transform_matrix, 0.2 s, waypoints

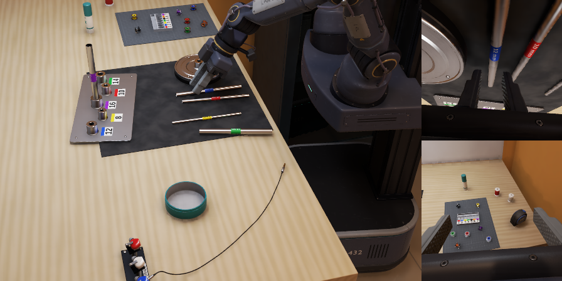R 356 -293 330, 91 -6 -40, -1 -99 12, 110. L 527 192 28, 56 9 -83, -15 99 0, 27. Camera 599 1550 945, -6 -77 -63, -100 8 0
right matrix: 0.405 -0.014 0.914 0.356 0.105 -0.993 -0.062 -0.293 0.908 0.121 -0.400 0.330; gripper: 0.110
left matrix: -0.816 -0.152 0.558 0.527 -0.125 0.988 0.087 0.192 -0.564 0.001 -0.826 0.028; gripper: 0.027

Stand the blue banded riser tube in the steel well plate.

right matrix: 0.404 -0.014 0.915 0.356 0.105 -0.993 -0.061 -0.293 0.909 0.121 -0.400 0.330
left matrix: -0.815 -0.152 0.559 0.531 -0.124 0.988 0.086 0.193 -0.566 0.001 -0.824 0.018; gripper: 0.024
